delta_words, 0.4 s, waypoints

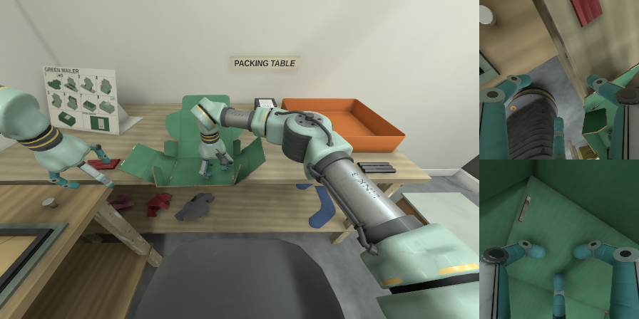R -97 454 438, -1 100 0, -100 -1 -3, 47, tips 0 -31 133, 28 16 132, -28 16 133. L -422 353 318, -1 98 21, -3 -21 98, 97, tips 0 56 147, 49 -28 147, -48 -28 147. Base. Head 0 42. Camera 457, 0 67 74, 100 0 0

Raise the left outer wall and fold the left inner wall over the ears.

R down 10 tipaway 0 open 3t500499502i501505503m500499502 L right 30 down 37 away 2 tipaway 1 close 1t500499500i500500500m500500500 B500500500 E501500
